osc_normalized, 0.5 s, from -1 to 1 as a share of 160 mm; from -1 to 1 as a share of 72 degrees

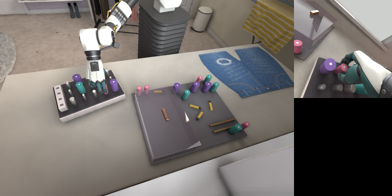R 538 -659 94, 4 1 -100, 97 -25 3, 24, tips 15 28 124, 24 69 126, 6 65 125, -10 42 57, -22 41 52. Base. Camera 994 -689 621, -49 31 -82, 44 90 8

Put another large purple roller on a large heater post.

[0.009, 0.036, 0.188, 0.001, 0.001, 0.007, 0.07, -0.007, -0.045, 0.000, 0.000, 0.034, -0.003, 0.000, 0.040, 0.000, 0.001, -0.005, 0.036, 0.005, -0.005, 0.025, 0.000, 0.000, 0.000]
